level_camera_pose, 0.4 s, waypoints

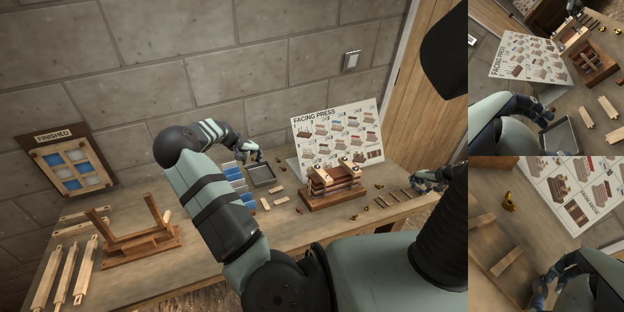R 657 766 667, -1 100 1, -27 -2 96, 10, tips 15 23 90, 15 55 91, 5 37 57, -9 34 51. L 3 559 674, 0 100 1, -82 0 -57, 41, tips 13 -12 105, 20 -66 105, 5 -66 105, -8 -34 55. Base. Camera 779, -7 61 79, 99 12 0
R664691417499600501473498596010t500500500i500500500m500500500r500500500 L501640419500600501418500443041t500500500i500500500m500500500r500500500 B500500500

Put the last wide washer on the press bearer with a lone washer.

R664690416500600501473499596000t501503499i501496499m500500498r500501498 B501500500
